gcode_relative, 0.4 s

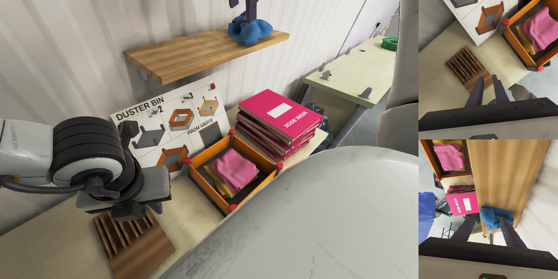R 493 -465 504, 17 -46 -87, 95 -16 27, 68. L 339 -49 188, 15 -8 -99, -49 -87 0, 26. Base. Head -40 46. Camera 131 -52 582, 53 -45 -72, -64 -77 0

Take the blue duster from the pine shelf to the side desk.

T1 G91 G1 X8.7 Y-23.5 Z-25.2 A-3.7 B8.9 C7.2 S68.4
